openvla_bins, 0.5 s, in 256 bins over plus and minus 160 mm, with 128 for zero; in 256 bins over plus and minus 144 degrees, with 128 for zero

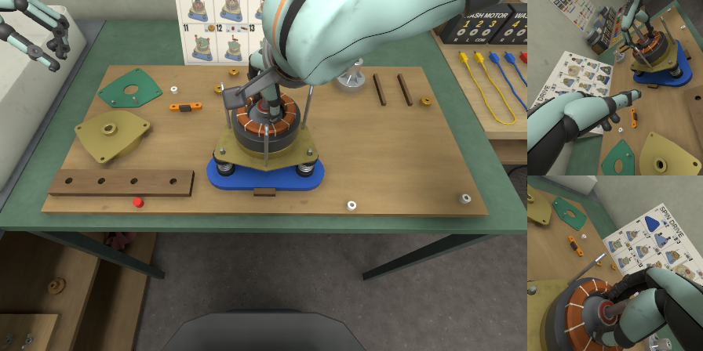R 5 -110 388, 2 47 88, -33 -83 45, 39, tips 13 13 104, 20 65 105, 5 65 105. L -297 -155 335, 0 49 87, -82 49 -28, 0, tips 63 -56 84, 19 -64 100, 4 -61 94. Base. Head 0 46. Camera 1241, 0 -49 -87

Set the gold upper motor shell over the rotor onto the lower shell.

128 128 128 128 128 128 125 128 128 128 128 128 128 128 128 128 128 128 128 128 128 128 254 99 155 131 128 119 127 128 114 132 128 128 128 128 128
